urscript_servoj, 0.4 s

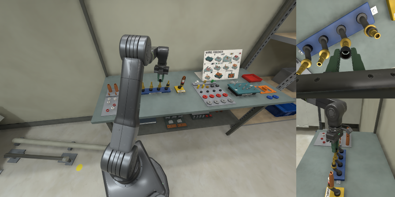R joints 44 47 55 0 79 2, 466 -478 142, 0 0 -100, -72 -69 0, 23. Torso joints 431. Base. Camera -97 -42 620, 62 -35 -70, -49 -87 0
servoj([0.7632, 0.8154, 0.9534, 0.0032, 1.3738, 0.0397])
rq_move(201)
set_torso([0.431])
set_base([0.000, 0.000, 0.0000])

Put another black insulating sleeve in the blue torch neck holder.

servoj([0.7638, 0.8418, 0.9902, 0.0033, 1.3109, 0.0388])
rq_move(255)
set_base([0.000, 0.000, 0.0002])
